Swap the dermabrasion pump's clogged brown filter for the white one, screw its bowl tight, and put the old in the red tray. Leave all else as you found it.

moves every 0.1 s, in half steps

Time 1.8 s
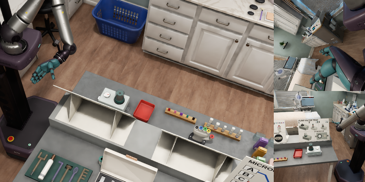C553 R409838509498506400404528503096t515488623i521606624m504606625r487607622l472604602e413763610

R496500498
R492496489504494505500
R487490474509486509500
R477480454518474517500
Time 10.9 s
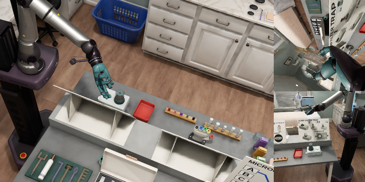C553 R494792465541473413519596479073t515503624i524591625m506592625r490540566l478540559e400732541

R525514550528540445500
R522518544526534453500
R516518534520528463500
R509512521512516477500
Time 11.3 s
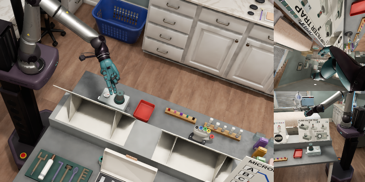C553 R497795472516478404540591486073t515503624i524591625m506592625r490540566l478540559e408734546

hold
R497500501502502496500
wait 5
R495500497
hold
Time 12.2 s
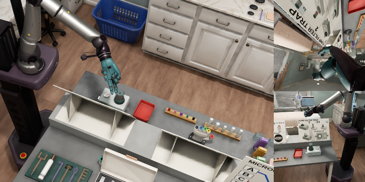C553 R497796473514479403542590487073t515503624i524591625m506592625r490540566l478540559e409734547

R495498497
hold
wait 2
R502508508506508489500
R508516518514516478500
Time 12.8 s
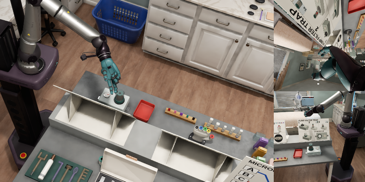C553 R497796473513480403543589487073t515503624i524591625m506591625r490540566l478540559e409734547

R516528534522528464500
R520536543528536454500
R523546549531542446500
R524550552533544443500
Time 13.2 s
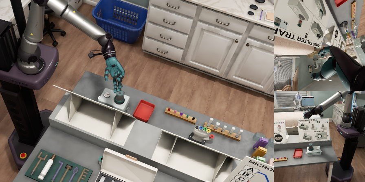C553 R499801478495490401558581489073t515503624i524591625m506592625r490540566l478540559e416737551

R523552554536546442500
R521552553536546442500
R520554552536546442500
R521556550533548443500
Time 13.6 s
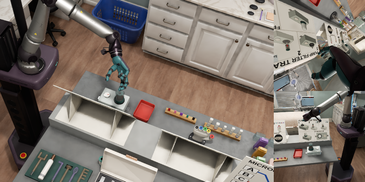C553 R503811487470516406578561486073t515503624i524591625m506592625r490540566l478540559e423740555

R519558549533548443500
R518560551533548443500
R516564550533548443500
R514566549533550443500
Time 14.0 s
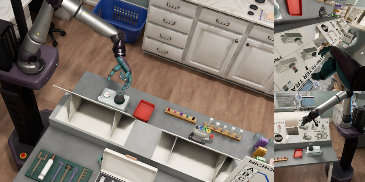C553 R506823497456548424589534470073t515503624i524591625m506592625r490540566l478540559e428743558

R514568549535550444500
R512572550535550444500
R512574550535550444500
R509576550534552446500
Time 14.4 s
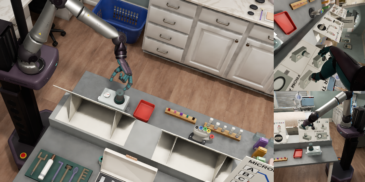C553 R509836507457575449585514449073t515503624i524591625m506592625r490540566l478540559e432746561

R507578549534552446500
R507580549534552446500
R506580549534552446500
R506582549534552446500
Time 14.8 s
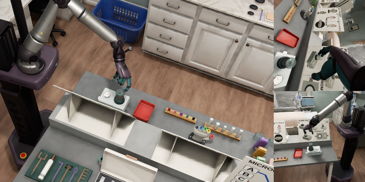C553 R511850516473593476569502427073t515503624i524591625m506592625r490540566l478540559e434749565

R504586548533552447500
R504590543528550452500
R501586532520542463500
R499576518512532477500
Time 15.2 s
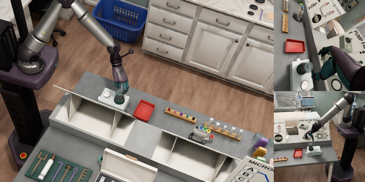C553 R513865525496600497545499411073t515503624i524591625m506592625r490540566l478540559e437755573

R499550506
R497526501
hold
hold
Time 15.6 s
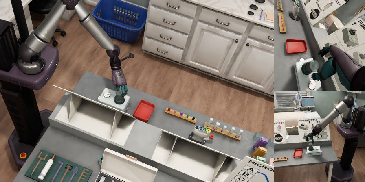C553 R513872526500600500538500408073t515503624i524591625m506592625r490540566l478540559e440760576

R498498499500500500500
hold
hold
hold
R496508498500512500500t500505500i500495500m500495500
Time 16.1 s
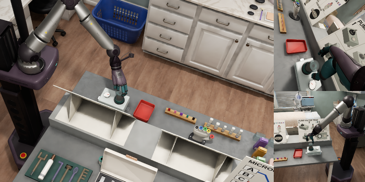C553 R513872526500600500538500408073t515503624i524591625m506592625r490540566l478540559e440760576

R496518498500524500500
R496532498500540500500t500505500i500496500m500495500
R497538496500548500500t500505500i500495500m500495500
R497540496500550500500m500495500
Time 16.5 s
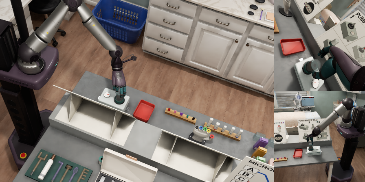C553 R513876526500600500521500402061t515508624i524585625m506585625r490540566l478540559e444765578

R496538495500548500500t500504500i500495500m500495500
R496532498500542500500t500504500i500495500m500495500
R496526498500534500500t500504500i500495500m500495500
R496518498502524501500t500499500i500495500m500495500
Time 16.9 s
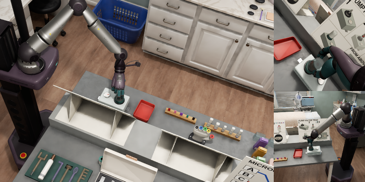C553 R513882526500600499496499400051t515512624i524579626m506579625r490540566l478540559e449773580

R497512496502516501500i500495500m500495500
R496508498500510500500i500495500m501500500
R498506499500508500500t500508499i500497499m500497499r500500499
Rt502526496i499491498m500490497r500500497l501500498
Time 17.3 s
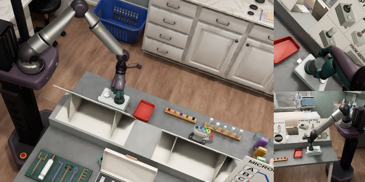C553 R513884525500600500488500401050t515511624i524575625m507577625r490540566l478540559e451775580

R498504499500500500500t503539490i498483496m499482494
R496502498500486500500t504542488i498480495m499479493r500500497l501500497
R496502498500466500500t505543487i497478495m499477493r500500497
R496502498500428500500r500500497l500500498
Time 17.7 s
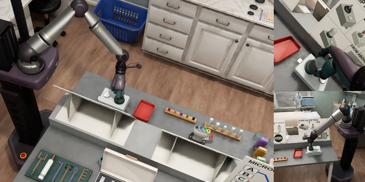C553 R513884525500600500493500400045t516514624i524574625m506576625r490540562l479540556e451774580

R497502496500392500500t503543486r500500497l500500498
R498502499501366498500t499544486i499479494m501480493r500500497l500500498
R498502499500356500500
R498502499500352500500t495544486m501482494r500501498l500501498
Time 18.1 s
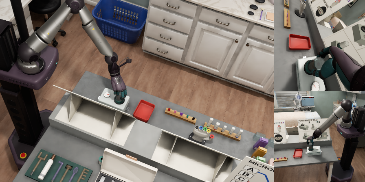C553 R513884525500600500555500417045t520512625i524572625m506573625r491540559l479540554e446766576

R496502498500352500500e517454393
R495502497501352498500
R495502497501352498500i497482495r499501499l500501498
R496502495501352498500e535496369
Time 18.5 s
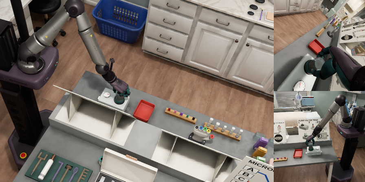C553 R514884526499600500599501485045t518512624i525572625m507573625r490541558l479541552e449758557

R497502494501352498500
R498502492501352498500t497545485r500501499
R497502489500354500500
R497502489500354500500
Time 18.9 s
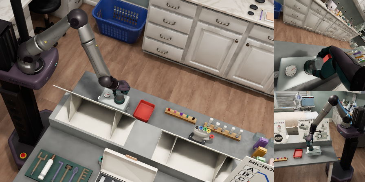C553 R513884527500600500578500563045t518512624i524572625m507574625r490542556l478542551e455762542

R498502487500354500500t501545486i497480495m499481493r500501499
R500502487500354500500
R502502488500354500500
R501502489500354500500t497543486i497477493m499479492
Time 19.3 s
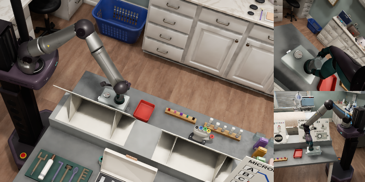C553 R513884527500600500517500599045t522514624i524574626m507575625r490543556l478542551e463772536

R501502489500352500500
R503502490500352500500t495541487
R503502490498352499500
R505502491498354499500e519556565
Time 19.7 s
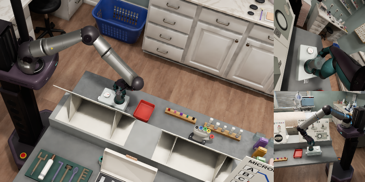C553 R512884526500600501431500572045t520516624i524576626m506577625r490543556l478542551e469783539

R504504493498354499500e509554605
R505504496498354499500e496556641
R505504498498352499500t500539487m499475491e477554667
R504504500498352499500e457552679
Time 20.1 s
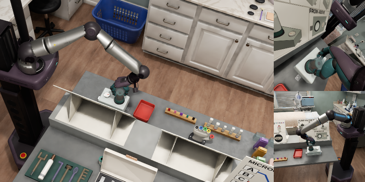C553 R512884525500600501400500509045t516516624i524575625m506578625r490543556l478542551e469791559

R503504499498352499500e436556686
R502504501498352499500e417560682
R502502501498352499500t503540487e404562669
R502502501498352499500e399538641
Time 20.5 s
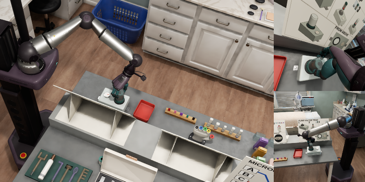C553 R513884525500600501434501425045t515515624i524574625m505576625r490543556l478542551e457799587

R500502500498356499500e401514610
R498502499498376499500
R496502498498402499500
R496502498498438499500t504542487i498478494m501478493
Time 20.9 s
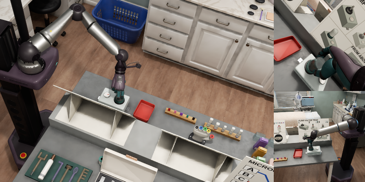C553 R513884525500600501500501400045t516514624i523573625m505575625r490543556l478542551e444798601

hold
hold
hold
hold
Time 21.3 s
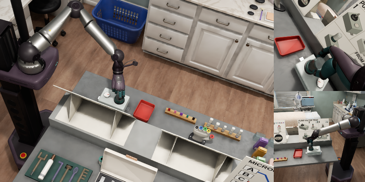C553 R513884525500600500514500401045t517514624i524573625m506575625r490543556l478542551e443795602

R496502498500498500500t502533492i498484496m499484495
Rt500512499i499494499m500494499
R496502498500500500500t500499500i500501500m500501500
R496502500499506502500t500497500i500503500m501503500
R492502502499520502500t500496499i500505500m500505500
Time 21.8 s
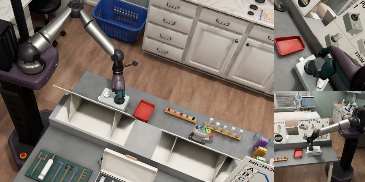C553 R513884525500600500514500401050t517510624i524575625m506577625r490543556l478542551e443795602

R491500504500538500500t499492499i500513500m500512500r500500503l500499504
R492498502500572500500t499495500i500511500m500509500r500499504l500499503
R496498500500602500500t499499500i500506500m500504500r500498507l501498505
R496500498500624500500r500499504l500500503
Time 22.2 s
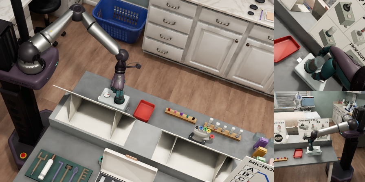C553 R512884526500600500480500402067t516505624i524587625m506587625r490541560l478540554e446802601

R497498496500632500500t499502500r500500503l500500503
R495498497502636501500r500500502l500500503
R495496497502636501500r500500502l500500502
R496498498502636501500r500500502
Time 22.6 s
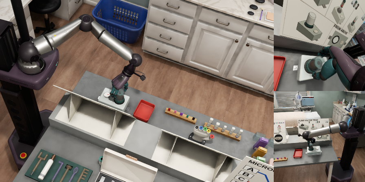C553 R512884526501600499418501443064t515507624i524587625m506586625r490541564l478540558e459809588

R497496496502636501500l501500501
R497498496504636502500r500499501e557470378
R497498496504638500500r500499501e544442376
R496496498503638499500l500499501e530426386
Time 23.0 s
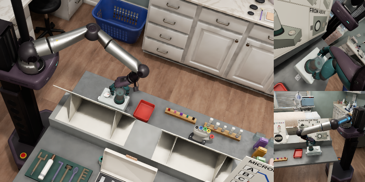C553 R512885526500600499400500506064t515507624i524587625m506586625r490540566l479540559e469806569

R498494499503638499500
R497494501503636499500
R498496499503636499500
R498498499503636499500
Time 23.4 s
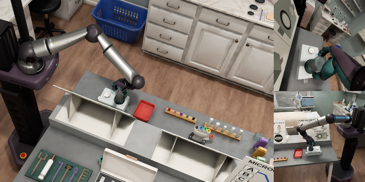C553 R512884526500600499441501581064t515507624i524587625m506586625r490540566l479539560e471796558

R498498499503636499500
R498496499501636498500
R496496498501636498500e471446528
R496498498501636498500
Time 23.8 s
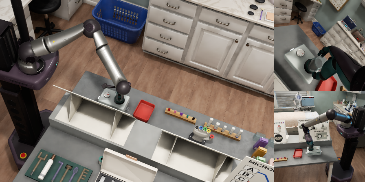C553 R512884526500600500505500600064t515507624i524587625m506586625r490540566l479539560e467787558

R496498498501636498500
R496498498500636500500
R496498498500636500500e446456573
R496498498500634500500
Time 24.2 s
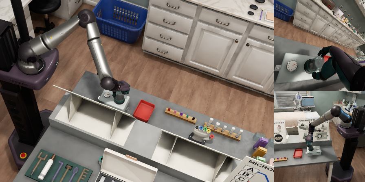C553 R512884526499600500580500560064t515507624i524587625m506586625r490540566l479539560e460778567

R496498498498634499500e433470589
R495498497498634499500
R495498497498634499500e431466567
R494500499497622501500
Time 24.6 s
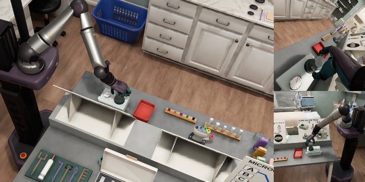C553 R512884526500600501599501488064t515507624i524587625m506586625r490540566l479539560e450773580

R496500500497610501500
R501498498496598498500
R505492498496590498500e502434396
R504492500496580498500e509460416
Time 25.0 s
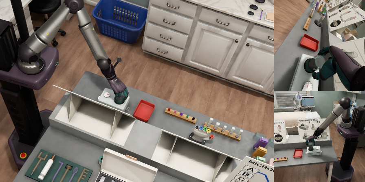C553 R512885525501600500575500433064t515507624i524587625m506586625r490540566l479539560e446762571

R498494504499556502500e508482447
hold
hold
hold
